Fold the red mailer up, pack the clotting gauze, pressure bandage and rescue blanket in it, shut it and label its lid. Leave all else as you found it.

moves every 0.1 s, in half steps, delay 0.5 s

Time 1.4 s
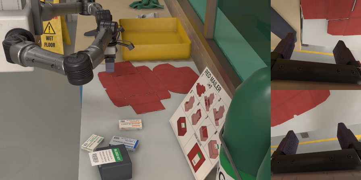C529 R471705675500600500509500400094e447669597 L458722762500600500509500400094e428686837

hold
R500496500 L500496500
R500486500e500486500 L500486500e500486500
R500472500e500472500 L500472500e500472500
R500458500e500460500 L500460500e500460500
R500450500e500454500 L500450500e500454500
R500446500e500450500 L500444500e502450500
R502454500e500456500 L500452500e500456500
R500460500e500460500 L500460500e500460500
R500458500e500458500 L500460500e500458500
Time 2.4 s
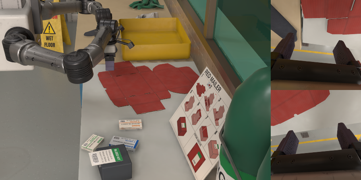C529 R471701675500600500509500400094e447664597 L458718762500600500509500400094e428682837

R500460500e500458500 L500460500e500460500
R500460500e500460500 L500460500e500460500
R500462500e500462500 L500462500e500460500
R500460500e500462500 L500462500e500460500
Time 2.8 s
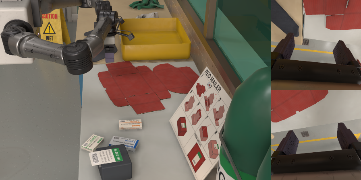C529 R471691675500600500509500400094e447654597 L458708762500600500509500400094e428672837

R500462500e500460500 L500462500e500462500
R500462500e500462500 L500462500e500462500
R500464500e500464500 L500464500e500464500
R500464500e500464500 L500464500e500464500
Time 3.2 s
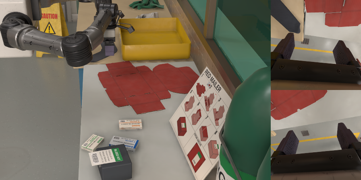C529 R471682675500600500509500400094e447646597 L458699762500600500509500400094e428664837

R500466500e500464500 L500466500e500464500
R500474500e500468500 L500474500e498468500
R500486500e500480500 L500486500e498480500
hold
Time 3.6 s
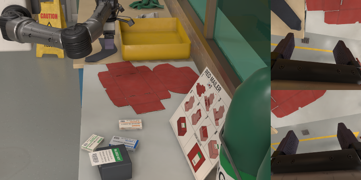C529 R471674675500600500509500400094e447638597 L458692762500600500509500400094e428656837

hold
hold
hold
R508534492500496500460 L500538494500496500460
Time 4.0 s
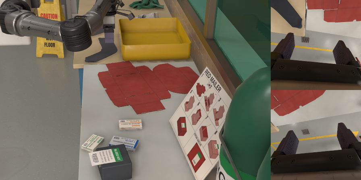C529 R471668675500600500509500400094e447632597 L458685762500600500509500400094e428650837

R517572483500490500460 L497578488500492500460
R523600475500488500460 L493608482500490500460
R525602473500488500500 L495612482500490500460
R527606475500486500460 L497616484500490500460
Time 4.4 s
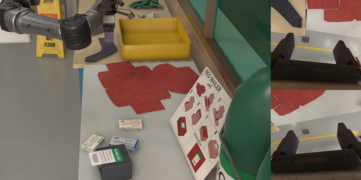C529 R471668675500600500509500400094e447632597 L458685762500600500509500400094e427650837

R527606475500486500460e490540491 L497616484500490500460
R525606475500486500460 L495616482500490500460e495556480
R527604473500488498460 L495614482500490500460e495554476
R527606473500488498460 L497606484500490498460e493550476
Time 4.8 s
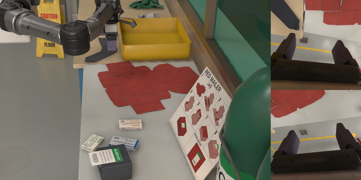C529 R475683671500600500515500401080e445641595 L457701759500600500514500401079e427660835

R527606475500486500461 L497592486500490498462
R525606475500486500500 L499556490
R527604475500486500500 L500522496498498500500
R525598477500488498500
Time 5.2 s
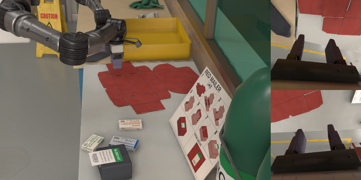C529 R480705666499600500525500403044e444650594 L456725756500600500521500402043e426673830

R521584481500490498500
R513552489500494500500
hold
R502500500 L500498500
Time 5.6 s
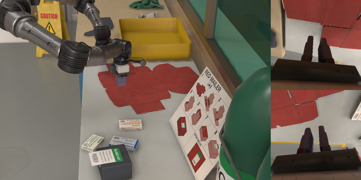C529 R486727661500600500534500406008e443659596 L456741753500600500526500404007e425679827

hold
R500504500 L500504500
R500524500 L500526500
R500546502500500498500 L500548502
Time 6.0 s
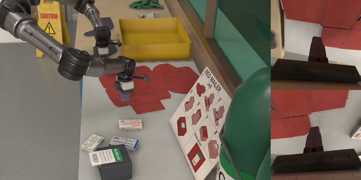C529 R489741657499600500540500408000e443664598 L456741753500600500526500404000e425679827

R498552502e503520514 L498552502
R498542502 L498542500
R500522508 L502524492
R495508510 L505508486
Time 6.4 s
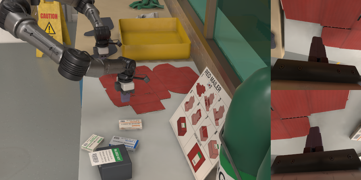C529 R490742657500600500540500408000e443665598 L456742753500600500526500404000e425680827

R484506501 L495506476
R471506486502502500500 L484506465500502500500
R460506470 L470506460
R454506462500502502500 L462506456
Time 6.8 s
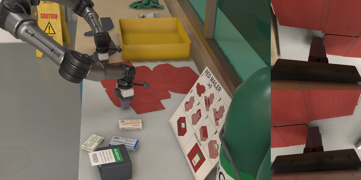C529 R489751658500600500540500408000e444669601 L456751753500600500526500404000e423684825

R454506462 L462508456496504502500
R456506464 L464508460e507510482
R456506464500502502500 L464508458
R458504464 L462506458498502500500
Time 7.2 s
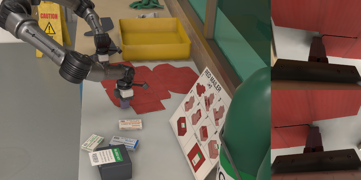C529 R487751657501600500539500408000e441668597 L455751751500600501526501404000e425685822

R467500472 L470500466
R481494487500500500500 L483494481498502498500
R494488500505500486500 L496490492503502486500
R502484506509498472500 L502486498507502472500
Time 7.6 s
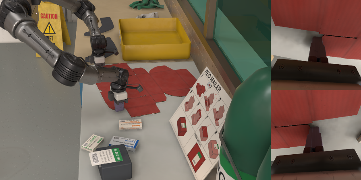C529 R481751651501600501538500408000e436667591 L451751745500600501525501403000e426687819

R498484506516498469500 L502482494504500464500
R494482508523500473500e464488468 L501482490496500464500
R495480512531500488500 L503480490481498471500
R497480514538500502500 L505478488469500480500
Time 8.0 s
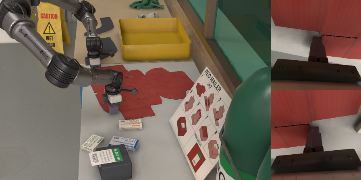C529 R476750646502600500536500407000e432666587 L446750740502600501524501403000e426688818

R497480516540502508500 L505478488463498486500
R495480518539504512500 L505480484461498488500e466498540
R493482520539504514500 L505482482460496490500e466500534
R493484524541506514500 L505484478458494490500e464506528
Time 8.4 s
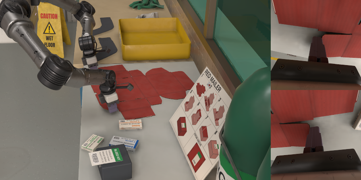C529 R476747647521597512536504407000e425664581 L446747740524597502524496403000e424689820

R488486529541506514500 L508488470458494490500
R488488535537506514500 L508490466462494492500
R488488537524502509500 L512488465474496495500
R488488539510500505500 L514486463
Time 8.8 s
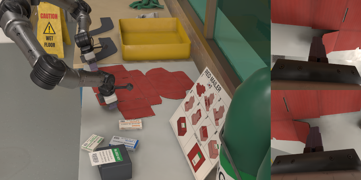C529 R475743649515592537534530411000e421662577 L447743737534592479524469408000e417689828

R488488541 L514488459
R488494547 L516494453
R486500547 L514502453e530514456
R486508547e523508519 L514510453e528514455
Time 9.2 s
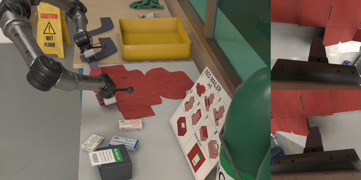C529 R473740655509580559526556421000e420664577 L449740731541581457526445421000e411692830

R486518543 L514520457
R488524539 L512524461
R488528529 L508526470
R493526522 L505526480
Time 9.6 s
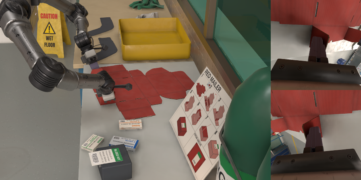C529 R471739664508579561525557422000e422665579 L452738723541579455525443422000e416695822

R495524512 L505524488
R498518508498500500500 L502518494502500500500
R498502502490498501500 L500500500510502505500
R502482494480496501500 L498482506517504511500
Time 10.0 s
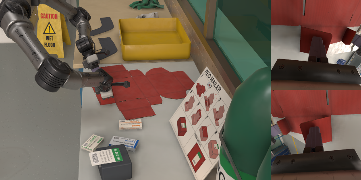C529 R468742673508579561525557422000e426669583 L454742714541579455525443422000e419699814

R509464476470496498500 L495464522523506517500e544454498
R514456459466496498500 L488456539527506519500e542446510
R519462441464496498500 L483462559531504520500e531448522
R523476435464496500500 L482476567531504520500e519456525
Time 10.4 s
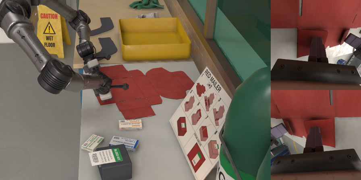C529 R467746675508580560525557422000e428671585 L455746712541580456526444421000e420700812

R541494444466494502500 L502492570529506522500e517456525
R564506461466492504500 L530504572527508523500e517456521
R585512474466490506500 L554512575525508525500e519458515
R597512479466490504500 L566514578525508523500
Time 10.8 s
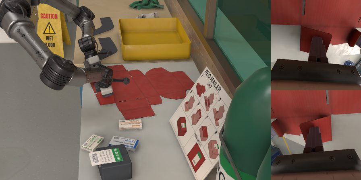C529 R469739669507590543528539412000e430664584 L453739718530590469528461412000e427691813

R601512485472492505500 L572514572521508519500
R602514493480494503500e560502575 L579514564515506515500
R606514506488496501500 L589512557510504509500
R607514514494498500500 L595512551504502504500
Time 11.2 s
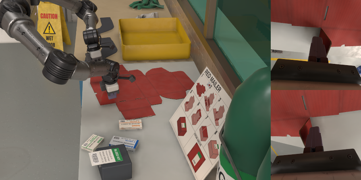C529 R479738659504598519532517407000e437661589 L455738732514598487528483406000e431682817

R605514517 L596512545
R601514519 L592514543
R585512518 L580512534e519490475
R567510516 L563508527
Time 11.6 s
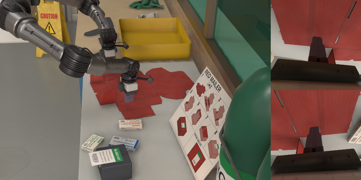C529 R499741656500600502537502407000e449661604 L471741746501600499525499403000e434677817

R538506508 L535504514
hold
R500502498 L498502500
hold
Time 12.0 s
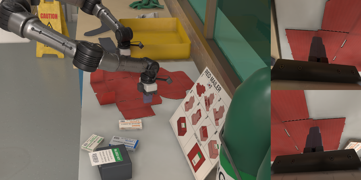C529 R520744660500600500537500407000e457666623 L490744755499600500524500403000e437675813

hold
hold
hold
R502518502 L500516500
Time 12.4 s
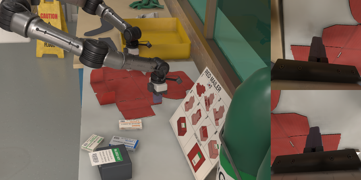C529 R527744661500600500537500407000e458667629 L496745758500600500524500403000e439675811

R504532504 L500532500500498500500
R502536504 L498536502
R500528502498498500500 L498528500
R500516506 L502516492
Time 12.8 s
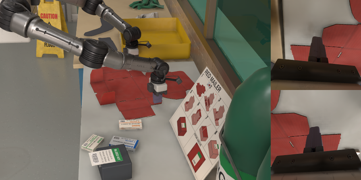C529 R527744661500600500537500407000e458667629 L496745758500600500524500403000e438675811

R497506512500500500500 L505506486
R497498512 L505500486
R497492510502500498500 L505494488500502498500
R500488502505500486500e496482460 L502488494505500486500
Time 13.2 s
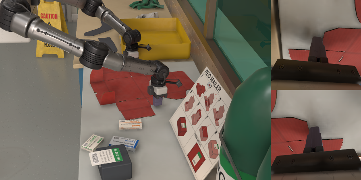C529 R527750662500600500537500407000e458671634 L496750758500600500525500403000e438678809

R500486504509500472500 L502484494508500470500
R498484506518500467500 L500484492504500462500
R495482510526500471500 L500482492498500464500e484492533
R495480512533500488500 L503480490483500473500e480496537
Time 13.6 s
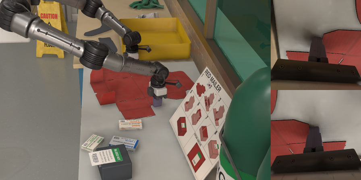C529 R527751663500600500538500407000e458671634 L496751757500600500525500403000e438678808

R497480514536500502500 L505478488469500480500e474500541
R497480516540500510500 L505478486461498484500
R495482518539502512500 L503480484461498488500
R491484518539504514500 L503484482460496490500
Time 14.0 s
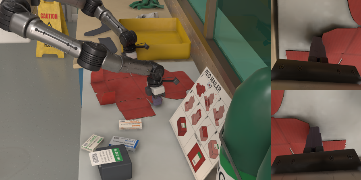C529 R527748663518598507537500407000e455668620 L497748757519598504525499403000e436677814

R491486522539506516500 L505486478460494490500
R488488529539506516500 L508488470458494490500
R488488533537506516500 L510488466460494490500
R488488535524504509500 L512488465474496493500
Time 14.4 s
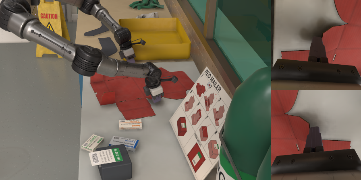C529 R527744666517593531536524410000e452671615 L497744755533593485525476406000e430678822

R488486537 L512488463
R488488541 L514488457e526498471
R486492543e506492502 L516494453
R486502547 L516500453
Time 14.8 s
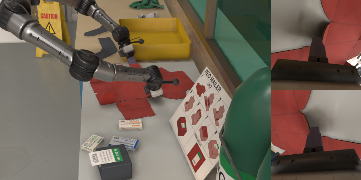C529 R525741670509583555528551419000e449676615 L499741750540583461526449418000e425682825

R486510545 L514510455
R484518543 L512518457
R486526539 L512526463
R488528529 L510528470
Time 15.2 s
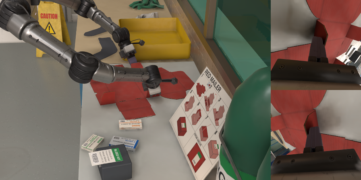C529 R522738678508579561526557422000e450676615 L501738742542579456526443422000e428683820

R493526522 L507526480
R497522512 L503522488
R498516508 L500516492502500502500
R500502502490498501500 L500502498508502506500
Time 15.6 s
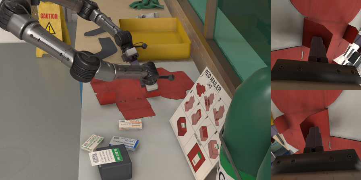C529 R519741687508579560526557422000e450678619 L504741733542579456526443422000e432686811

R502484494480496501500 L498484504515504513500
R509464478470494498500 L495464524523506515500
R514454459466496498500e523438487 L488454541529504518500
R519460441464496498500e519440487 L483462559531504520500
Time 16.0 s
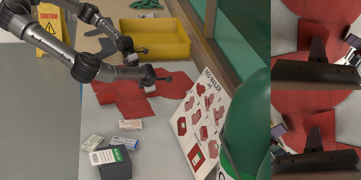C529 R518746691508579560526557422000e450680622 L506746729542579456526443422000e433688807

R520476431466496500500e514452493 L476476567529504522500
R514494429466494502500 L470494569527506523500
R506506428466492504500 L463506566527508523500
R500514420464490504500 L450514568527510525500e497478524
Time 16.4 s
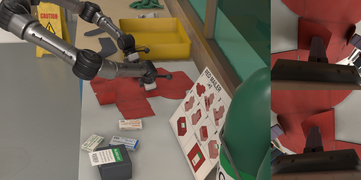C529 R519741689506588548528544415000e454672621 L505741731534587465528455415000e437681808

R497516408466490506500 L442514573525510523500e492476534
R491516399472492505500 L434516575521508521500
R483518395478494505500 L426518576515506517500
R475520395 L418520570509504511500
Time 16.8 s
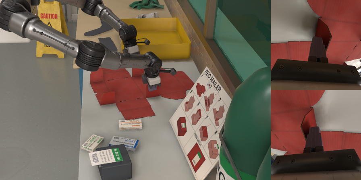C529 R522737675505597526531523408000e456664620 L499737744519597482530477407000e438675813

R471520402494498502500e471494442 L419520564
R474516419 L431516552
R483510437 L450512539
R492506466 L473506521
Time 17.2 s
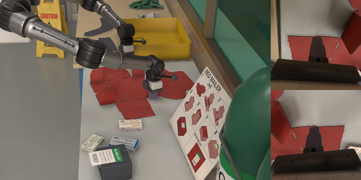C529 R521740656501600504537504407000e455663616 L488740759503600498526497403000e434671821

L492502508
hold
hold
R500516500 L500516500
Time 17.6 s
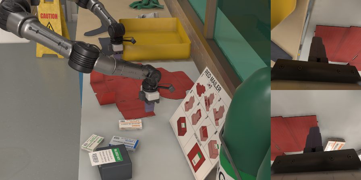C529 R516744638500600500538500407000e450662605 L472744771500600500524500403000e424672833

R498532498 L500532498
R498538500 L498538498
R498528500 L500528498
R500514508 L502516492
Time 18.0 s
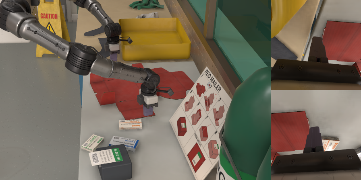C529 R516745635500600500538500407000e449662604 L470744773500600500524500403000e423672834

R497504514 L507504486
R497498516 L507500484
R498492508502500498500 L505492488500500498500
R498486506507500486500 L502488492503500486500e500490506
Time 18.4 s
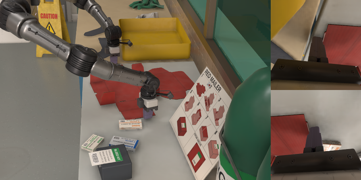C529 R515750635500600500538500407000e449666607 L470750773500600500524500403000e423675832

R500484508511500473500 L504484492505500472500
R497482510518500467500 L503482490504500462500
R495480512524500471500e465488450 L503478488496500462500
R495472516533498488500e470488460 L503470486481502471500
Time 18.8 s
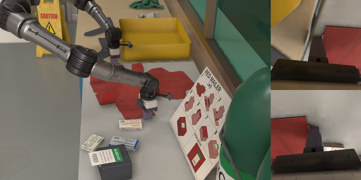C529 R515751636500600499538499407000e449666606 L470751772500600501525501403000e424675831

R495464520538498502500 L505462484469502480500
R495456526540500510500 L507454478463500486500
R492452530539502512500 L509452474459496486500
R488454535541504514500 L510454466459496488500
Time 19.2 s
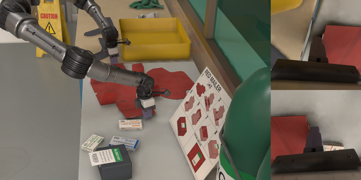C529 R515747636518598507536500407000e443663597 L471748771519598505526500403000e421674835

R486456541539506516500 L510456460458496490500
R483458549531506514500 L515454451466494492500e500496502
R481456555520504509500 L517454445478494497500
R479454559502502502500 L519452439500498502500
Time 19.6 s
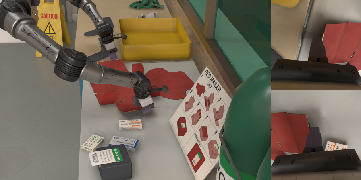C529 R514740639517594530535523409000e439662592 L472740768532594486525477406000e414672841

R481450561484500495500 L521452437516500505500
R480456567474500493500e525454511 L524456431526500507500
R478464571472500491500e533456522 L524464429528500509500
R476478575478500493500 L524476427524500507500
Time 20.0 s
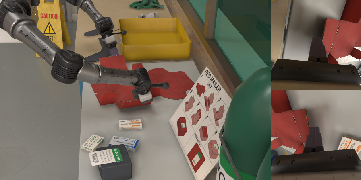C529 R511731647511585551528546416000e437663590 L474731760539585465527453416000e413672842

R476488575484500495500 L524486425518500505500
R474504577 L524502423e554500419
R474514577496500500500 L524512423
R474526573 L524524427
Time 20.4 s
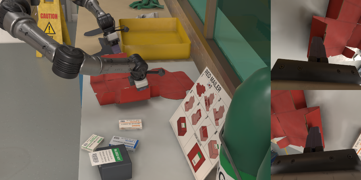C529 R507722660514590541529536411000e441655592 L478722747535590475529464412000e428670830

R476534569 L522534433
R479540559 L517540441
R484536545 L514536455502500502500
R495508514490498505500 L503508486507502510500
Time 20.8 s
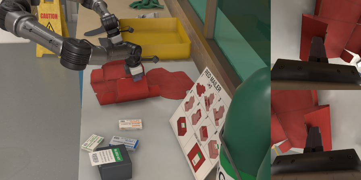C529 R502720675517593532530526408000e448654599 L484720732532593484530474408000e440670813

R505476482477496511500e519466519 L493476516511502521500
R512452463471496515500e517448511 L488452535515504529500
R510444456469496516500e515448511 L484444541516504533500
R501438450467498516500e512446507 L474438541516504533500
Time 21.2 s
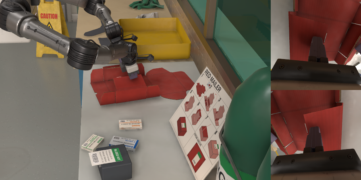C529 R498727688517593531530526408000e451659607 L488727719532593484530474408000e443675800

R494436454469496516540 L464438536515504529500
R491460476480484509540 L453460520511516519500
R488490503492468504540 L444488501506532508500e499488510
R485510519498460502540 L437506489502540504500e497496510
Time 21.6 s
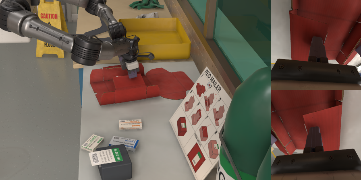C529 R499722685509598517531514406000e455651610 L487722722517598492532487406000e446669801

R485512523500458502540 L439508487500542502500
R489510523500460500540 L441508487500540500500
R489510523500460500540 L441508487500540500500
R487514523500460500540 L439510487500540500500
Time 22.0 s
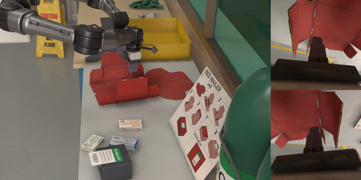C529 R498712678501600500538500407002e456645611 L479712727501600500525500403000e447663803

R487516521500460500539 L441510487500540500500
R489518519500460500500 L443508485500540500500
R491520520500460500500 L445510485500542502500
R491522518500460500500e505506514 L449514487500542502500
